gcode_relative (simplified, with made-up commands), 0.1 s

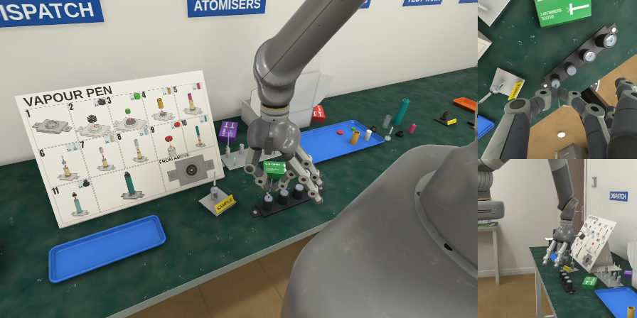R 410 -162 890, -11 1 -99, -85 -52 9, 0, tips 0 -11 176, 30 110 168, 0 9 178, -30 110 168. Camera 111 259 1354, 55 -56 -61, -68 -73 6

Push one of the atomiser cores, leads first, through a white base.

G91 G1 X0.4 Y0.0 Z-1.1
